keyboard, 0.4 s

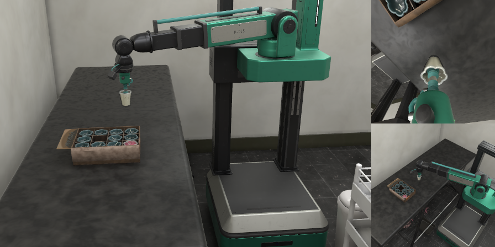R -231 518 1557, 0 100 1, -99 0 12, 0. Camera 1314, 0 38 93, 100 1 0

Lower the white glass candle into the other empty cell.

> a30 r1 s88
